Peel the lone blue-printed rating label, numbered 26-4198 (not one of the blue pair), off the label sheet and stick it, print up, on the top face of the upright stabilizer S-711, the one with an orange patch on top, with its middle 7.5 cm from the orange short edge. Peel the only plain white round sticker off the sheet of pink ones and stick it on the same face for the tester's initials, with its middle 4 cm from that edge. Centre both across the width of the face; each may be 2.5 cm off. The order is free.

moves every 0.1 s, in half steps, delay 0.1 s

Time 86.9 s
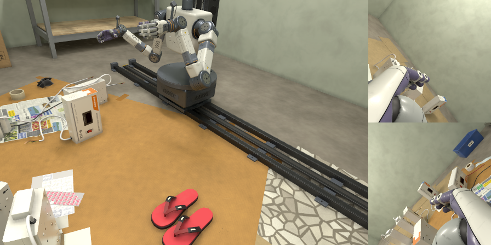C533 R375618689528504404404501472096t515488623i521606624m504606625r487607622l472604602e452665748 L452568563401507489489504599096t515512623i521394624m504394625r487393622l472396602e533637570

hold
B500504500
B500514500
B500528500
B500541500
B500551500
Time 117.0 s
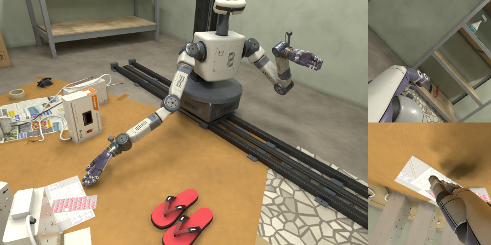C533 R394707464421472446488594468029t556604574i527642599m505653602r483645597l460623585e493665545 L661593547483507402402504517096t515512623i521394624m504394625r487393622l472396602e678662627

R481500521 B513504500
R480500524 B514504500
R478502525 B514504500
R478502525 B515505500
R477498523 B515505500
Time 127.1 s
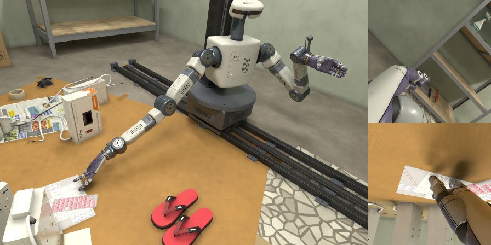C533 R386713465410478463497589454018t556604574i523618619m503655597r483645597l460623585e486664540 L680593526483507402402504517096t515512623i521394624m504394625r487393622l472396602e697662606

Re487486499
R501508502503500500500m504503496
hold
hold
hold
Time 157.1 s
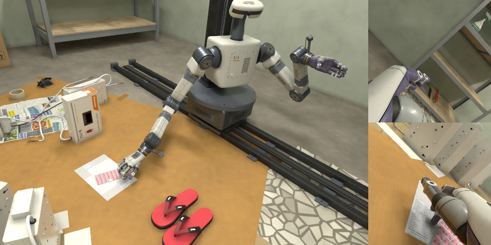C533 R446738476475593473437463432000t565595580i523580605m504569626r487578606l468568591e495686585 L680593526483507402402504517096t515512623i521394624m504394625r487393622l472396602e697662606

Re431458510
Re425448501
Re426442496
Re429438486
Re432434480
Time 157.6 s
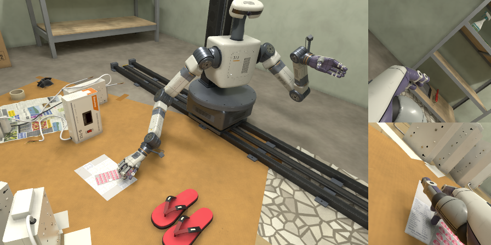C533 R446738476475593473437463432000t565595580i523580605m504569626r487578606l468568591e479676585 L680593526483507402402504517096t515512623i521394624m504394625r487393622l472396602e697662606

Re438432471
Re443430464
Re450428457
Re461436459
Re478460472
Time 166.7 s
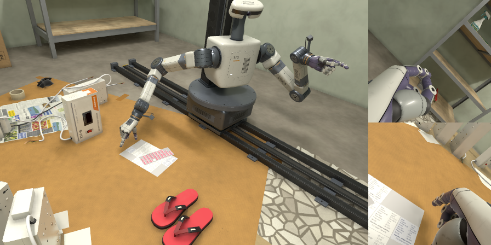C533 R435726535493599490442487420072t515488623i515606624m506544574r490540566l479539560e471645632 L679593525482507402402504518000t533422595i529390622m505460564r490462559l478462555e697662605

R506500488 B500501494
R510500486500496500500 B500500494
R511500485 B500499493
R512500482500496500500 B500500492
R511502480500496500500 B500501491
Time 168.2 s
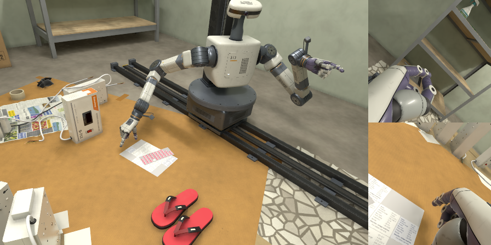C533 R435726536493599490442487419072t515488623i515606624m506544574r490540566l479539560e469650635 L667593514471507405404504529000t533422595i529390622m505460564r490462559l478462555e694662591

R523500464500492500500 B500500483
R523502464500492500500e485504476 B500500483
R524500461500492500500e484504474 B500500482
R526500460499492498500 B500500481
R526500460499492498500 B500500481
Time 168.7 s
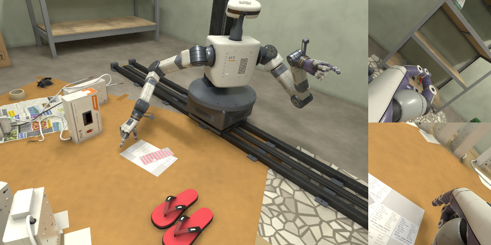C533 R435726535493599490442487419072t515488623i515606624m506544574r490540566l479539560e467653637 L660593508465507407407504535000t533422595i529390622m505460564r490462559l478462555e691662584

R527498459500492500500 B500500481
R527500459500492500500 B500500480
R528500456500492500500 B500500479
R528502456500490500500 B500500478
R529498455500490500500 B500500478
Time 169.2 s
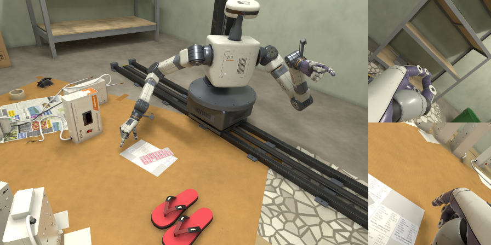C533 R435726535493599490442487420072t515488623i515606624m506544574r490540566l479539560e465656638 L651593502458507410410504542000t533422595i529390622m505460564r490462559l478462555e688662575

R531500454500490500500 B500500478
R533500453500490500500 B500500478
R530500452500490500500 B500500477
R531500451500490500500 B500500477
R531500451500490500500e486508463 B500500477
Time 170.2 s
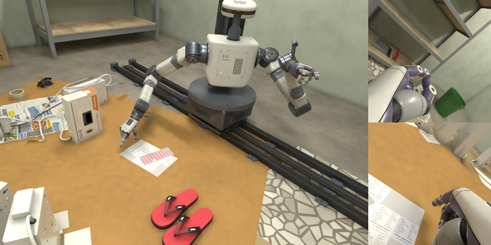C533 R435726535493599489442487420072t515488623i515606624m506544574r490540566l479539560e462662641 L628593491443507418418504558000t533422595i529390622m505460564r490462559l478462555e677662557

R535500449500490500500 B500500475
R535500449500488500500 B500500474
R534500447500488500500 B500500475
R534500447500490500500 B500500475
R535500446499490498500 B500500474
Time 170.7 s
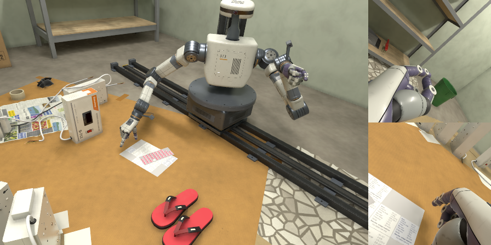C533 R435726535493599490442487419072t515488623i515606624m506544574r490540566l479539560e461666642 L615593487435507424424504565000t533422595i529390622m505460564r490462559l478462555e671662548

R536500447499488498500e491508460 B500500474
R535500449500488500500e490508458 B500500475
R534500447500490500500e494512457 B500500475
R535500446500490500500 B500500474
R535500449500490500500 B500500475
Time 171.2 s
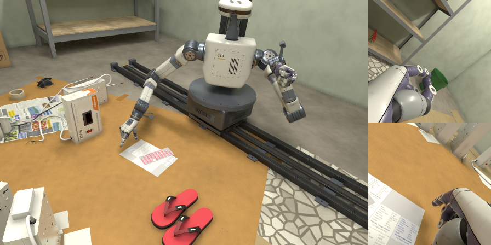C533 R435726535493599490442488420072t515488623i515606624m506544574r490540566l479539560e461669642 L601593484428507431431504572000t533422595i529390622m505460564r490462559l478462555e663662539

R535500449500490500500 B500500475
R534500447500488500500 B500500475
R534500447500488500500 B500500475
R535500449500490500500 B500500475
R535500449499490498500 B500500475
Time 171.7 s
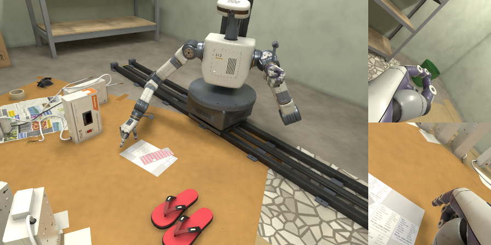C533 R435726535493599490442488419072t515488623i515606624m506544574r490540566l479539560e463673642 L588593483422507438438504578000t533422595i529390622m505460564r490462559l478462555e654662531

R533500450499490498500 B500500475
R533498450500490500500 B500500476
R533500450500490500500 B500500476
R533500450500490500500e500508461 B500500476
R531500451500490500500 B500500477
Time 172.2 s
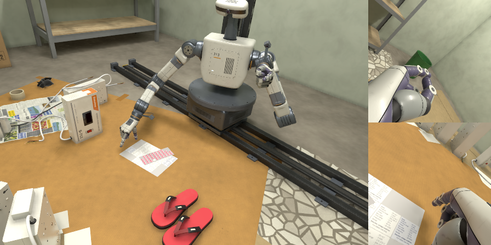C533 R435726535493599490442488420072t515488623i515606624m506544574r490540566l479539560e466677642 L574593482416507445446504584000t533422595i529390622m505460564r490462559l478462555e645662525

R530498452498490501500 B500500477
R531500454500490500500 B500500477
R531500454500490500500 B500500478
R529500455500490500500 B500500479
R528500456500490500500 B500500479
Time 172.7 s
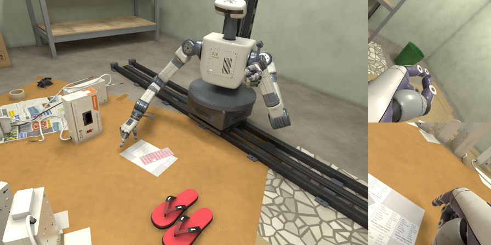C533 R435726535493599490442488419072t515488623i515606624m506544574r490540566l479539560e468679642 L562593483412507453453504588000t533422595i529390622m505460564r490462559l478462555e636662519

R529500458500492500500 B500500479
R529500458500492500500 B500500480
R527500459500492500500 B500500480
R526500460500492500500 B500500481
R526500460498492501500 B500500481
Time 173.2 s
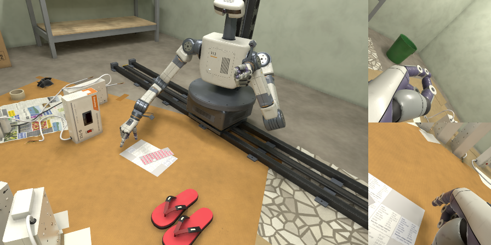C533 R435726535493599490442488419072t515488623i515606624m506544574r490540566l479539560e470680641 L551593485409507460460504591000t533422595i529390622m505460564r490462559l478462555e627662515

R524500461498492501500 B500500482
R523498464500492500500 B500500482
R522500465500492500500 B500500483
R523500467500494500500 B500500484
R523500467499494498500 B500500485
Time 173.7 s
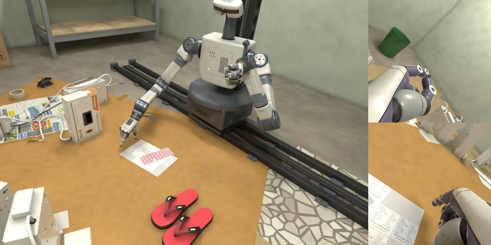C533 R435726535493599490442487419072t515488623i515606624m506544574r490540566l479539560e473681641 L542593487406507466466504594000t533422595i529390622m505460564r490462559l478462555e620662512

R520498469500494500500 B500500485
R520500469500494500500 B500500485
R518500470500494500500 B500500486
R516500474500494500500 B500500487
R517500476500494500500 B500500488
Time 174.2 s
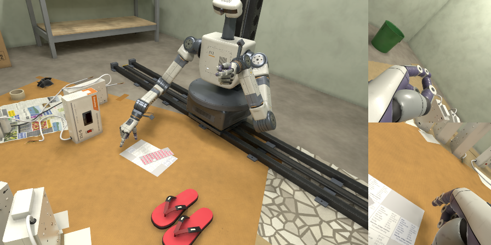C533 R435726535493599490442488420072t515488623i515606624m506544574r490540566l479539560e475682640 L534593489405507471471504596000t533422595i529390622m505460564r490462559l478462555e613662509

R515500477 B500500489
R514500478500496500500 B500500490
R512500479500496500500 B500500490
R512500479500496500500 B500500491
R512500482500496500500 B500500492
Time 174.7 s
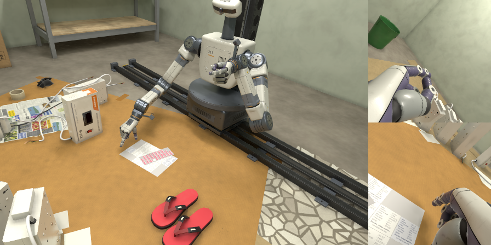C533 R435726535493599490442488420072t515488623i515606624m506544574r490540566l479539560e476682639 L529593491403507475475504597000t533422595i529390622m505460564r490462559l478462555e608662508

R511500485500496500500 B500500492
R510500486 B500500493
R508500487500498500500 B500500494
R506500491500498500500 B500500495
R504500492500498500500 B500500496
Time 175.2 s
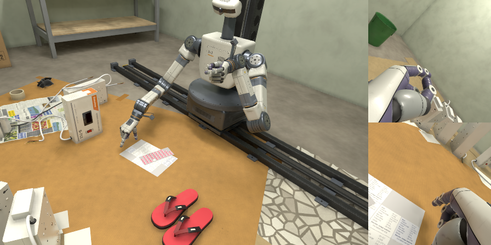C533 R435726535493599490442488420072t515488623i515606624m506544574r490540566l479539560e477682639 L525593492403507477478504597000t533422595i529390622m505460564r490462559l478462555e605662507

R504500492 B500500497
R504500495 B500500497
R503500498
R502500499500498500500
R500500497
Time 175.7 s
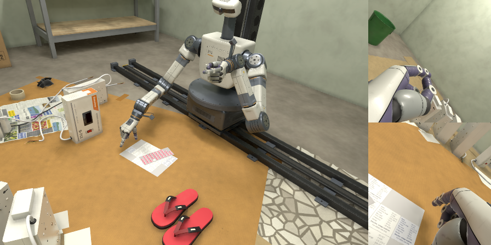C533 R435726535493599490442488420072t515488623i515606624m506544574r490540566l479539560e478682639 L524593493403507478479504598000t533422595i529390622m505460564r490462559l478462555e604662507

hold
hold
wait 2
Re485490506
Re464476511
Re449464514
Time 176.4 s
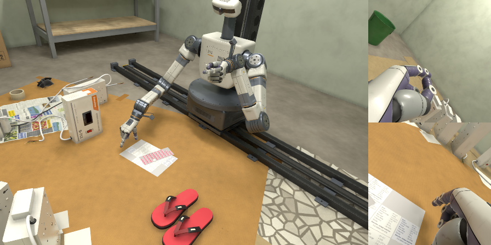C533 R435726535493599490442488419072t515488623i515606624m506544574r490540566l479539560e476681639 L524593493403507478479504598000t533422595i529390622m505460564r490462559l478462555e604662507

R500500500e448460512
Re450458509
Re453456506
Re455456502
Re458454500
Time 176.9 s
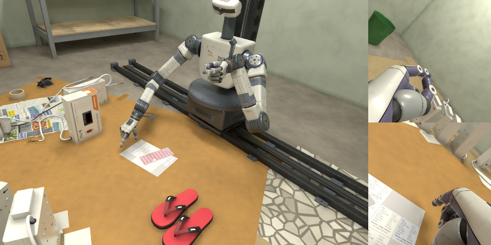C533 R435726535493599490442487419072t515488623i515606624m506544574r490540566l479539560e464671641 L524593493403507478479504598000t533422595i529390622m505460564r490462559l478462555e604662507

Re460454496
Re464454494
hold
hold
hold
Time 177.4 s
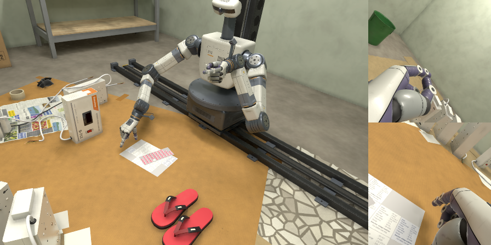C533 R435726535493599490442487419072t515488623i515606624m506544574r490540566l479539560e455661641 L524593493403507478479504598000t533422595i529390622m505460564r490462559l478462555e603662507

hold
R500502500t500501501i500498501
R497508500503500498500t500512501i500483499
R495516496507500495500t500514501
R495522496508500494500t500513501i500487494
R498524497508500494500i501487484
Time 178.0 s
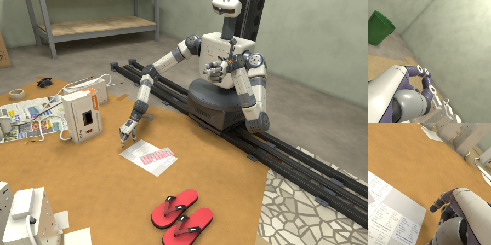C533 R434728535495600493442491419051t515500626i515589623m506544574r490540566l479539560e455661639 L524593493403507478479504598000t533422595i529390622m505460564r490462559l478462555e603662507

R499516498t500503497i501489486
Rt500507492i500497492
Rt501511484i500499497
Rt500510485i500499499
Rt500506496i500497498
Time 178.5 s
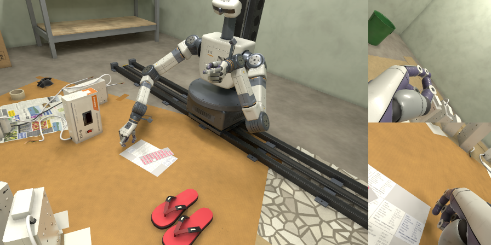C533 R434731534497600496442495419032t516514613i516577608m506544574r490540566l479539560e456661636 L524593493403507478479504598000t533422595i529390622m505460564r490462559l478462555e603662507

Rt500509502i502489497m500500497r500500498l500500498
Rt500500499i500499500m500499500r500500499l500500499
Rt500506496i501495499m500500499r500500499l500500499 L499520506497504495500
Rt499495499i499504501m500500501r500500501l500500501 L499554516488512486500
Rt500497497i499505501m500500501 L499580523483520480500
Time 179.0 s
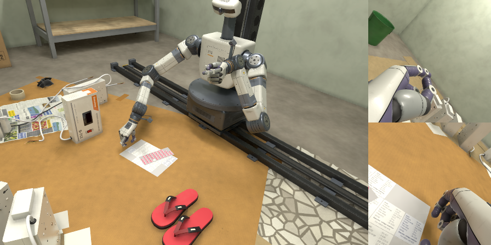C533 R434731535497600496442495419021t516521609i517571606m506543573r490540565l478539559e456661636 L524595493402509480481506598000t533422595i529390622m505460564r490462559l478462555e605662507

L497588524481522477500e606524533
L495588523481522477500e602512531
L493590525481522477500e595504531
L494592529481522477500e585500530
L495588531481522477500e577492526
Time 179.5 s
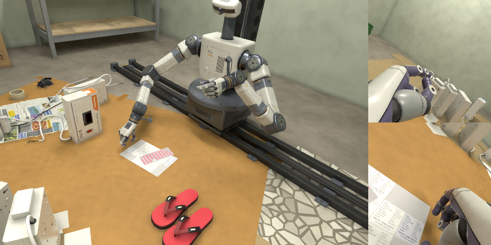C533 R434731535497600496442495419028t516517606i516577607m506543574r490540566l478539560e456661636 L522619500404527496502524597000t533422595i529390622m505460564r490462559l478462555e629668516

L492588530481522477500e565486520
L491588529481522477500
L489588530481522477500
L488588531481522477500
L485588530481522477500
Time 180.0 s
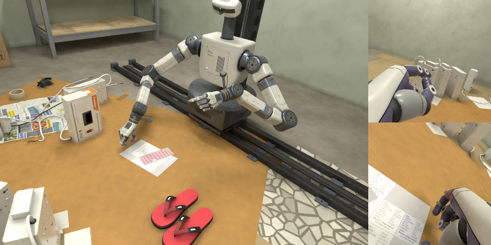C533 R434731535497600496442495419028t516517606i516577607m506543574r490540566l478539560e456661636 L520642509412546507527537589000t533422595i529390622m505460564r490462559l478462555e644665521

L482588530481522477500
L482586530481522477500e500488490
L480586531481522477500e492490486
L479586532480522475500
L477586533481520477500
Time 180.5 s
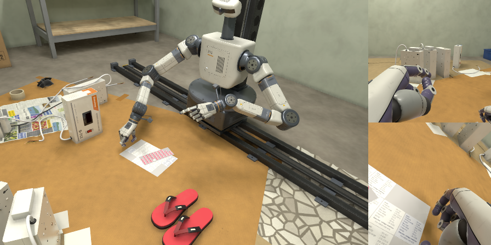C533 R434731534497600496442495419028t516517606i516577607m506543574r490540566l478539560e456661636 L516665517425565514551543574000t533422595i529390622m505460564r490462559l478462555e646663520

L476586532481520477500
L474584533481522477500
L471584535483522475500
L471582535483522475500
L468582535481522477500e448512488
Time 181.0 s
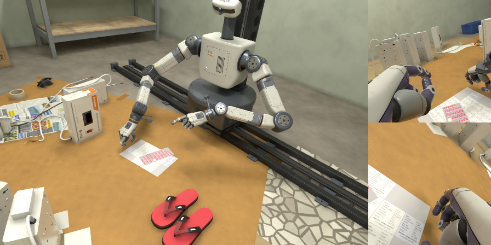C533 R434731534497600496442495419028t516517606i516577607m506543574r490540566l478539560e456661636 L510688525444581514572541556000t533422595i529390622m505460564r490462559l478462555e638666518

L467582536481522477500e441512490
L464582535481520477500e437516493
L462582537481520477500
L460582538481522477500
L458580537481522477500
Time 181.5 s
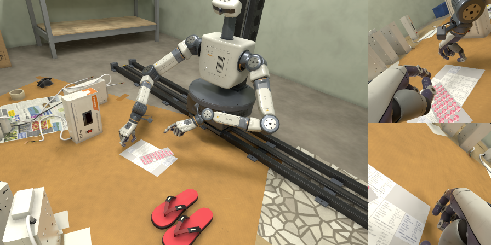C533 R434731535497600496442495419028t516517606i516577607m506543574r490540566l478539560e456661636 L501710534464593508589531534000t533422595i529390622m505460564r490462559l478462555e623670516

L456578538481522477500
L454576539481522477500
L442570529485516482500
L423558513491508491500e407508521
L411544502
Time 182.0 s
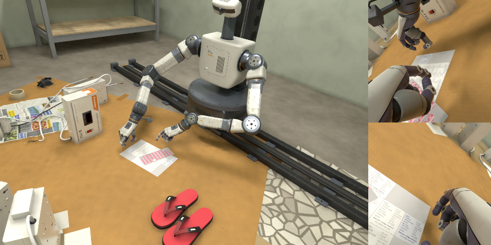C533 R434731534497600496442495419028t516517606i516577607m506543574r490540566l478539560e456661636 L489729542483598498597517515000t533422595i529390622m505460564r490462559l478462555e602674519

L412530496
L420522498
L433516498
L447514498
L463514499
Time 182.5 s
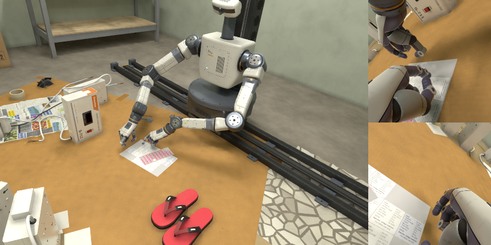C533 R434731535497600496442495419028t516517606i516577607m506543574r490540566l478539560e456661636 L470736542483599497598517514000t533422595i529390622m505460564r490462559l478462555e581674525

L477514499
L487512499
L494512499
L499512498
L500512500
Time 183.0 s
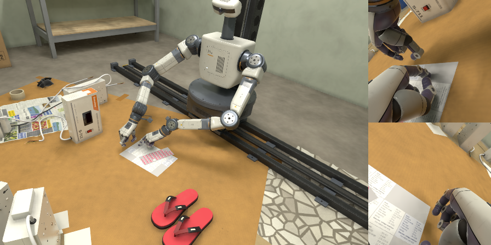C533 R434731534497600496442495419028t516517606i516577607m506543574r490540566l478539560e456661636 L464739541483598498597517514000t533422595i529390622m505460564r490462559l478462555e575674529

L500512500i500500499
L500514500
L503516500
L503514500i499501501
hold
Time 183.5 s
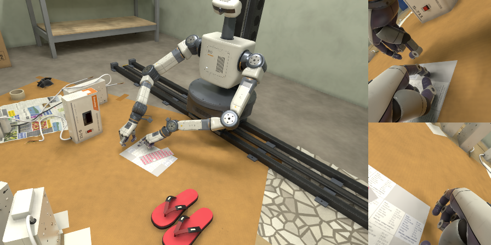C533 R434731534497600496442494419028t516517606i516577607m506543574r490540566l478539560e456661636 L464741541481598498597519514000t533422595i529388620m505460564r490462559l478462555e575675530

hold
R500528503
R498552504500498500500e510510490 Li500503502
R499546506e507508490
Re502502496 Li500504502
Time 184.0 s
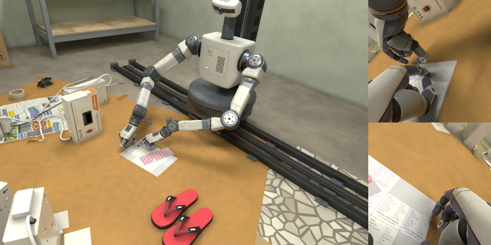C533 R434737535497600496443495418028t516517606i516577607m506543574r490540566l478539560e457662635 L464741541480598498597520514000t533422595i529388621m505460564r490462559l478462555e575675530

Li500503501
hold
Li500503501
R500504500 Li500505502
R500506500
R500510500
R500512500 Li500505502
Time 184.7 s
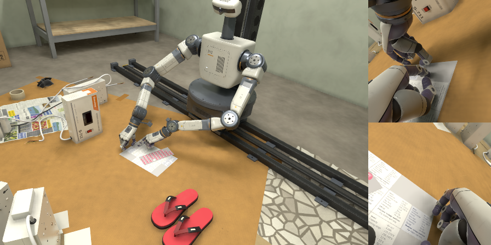C533 R434739535497600495443494418028t516517606i516577607m506543574r490540566l478539560e458663635 L464741541480598498597520514000t533422595i529389621m505460564r490462559l478462555e575675530

R500512500 L503514500i499506502
R500510500
R500512500
R500502500 L500502500500500500500
hold
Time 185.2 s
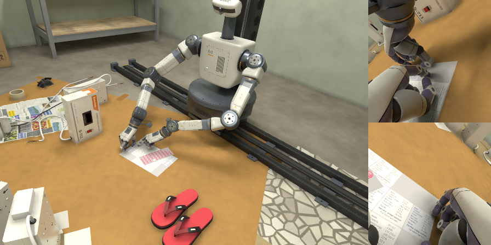C533 R434740535497600495443494418028t516517606i516577607m506543574r490540566l478539560e458663634 L464741541480598498597521514000t533422595i529390621m505460564r490462559l478462555e575675530

hold
Li500504501
hold
Li500503501
hold
R501504502
Li500503501
R499504498 Li500502501
R497504495t501499500
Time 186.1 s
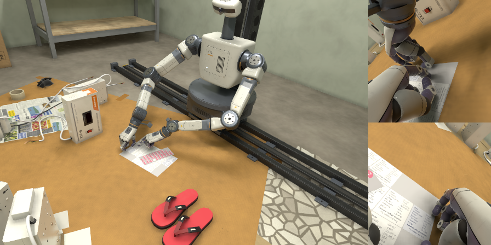C533 R434740535497600495443494418027t516518606i516577607m506543574r490540566l478539560e458663634 L463740541479598498597521514000t533422595i529391622m505460564r490462559l478462555e575675530

R495504493
R495504493 Li500502501
R497506495500500500500
hold
Rt499501500
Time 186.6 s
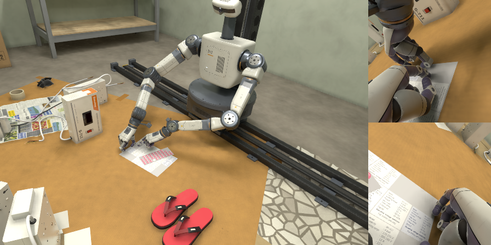C533 R433740534497600496443495418029t517516607i516577607m506543574r490540566l478539560e458663633 L463740541479598497597521514000t533422595i529391622m505460564r490462559l478462555e575675530

hold
Li500502500
R499504498t499502500
R499500498
R499494498t499502499
R498488497
R497486495
Li501503502
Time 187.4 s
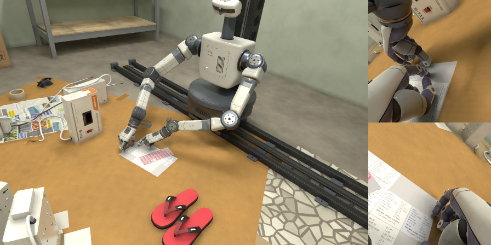C533 R433739534497600496443495418028t516517607i516577607m506543574r490540566l478539560e458663633 L463741541479598498597521514000t533422595i528390621m505460564r490462559l478462555e575675530

hold
Rt500499500
Rt501499500
Rt501501500i501497500 Li500502500
R500500497t502509500i501493500
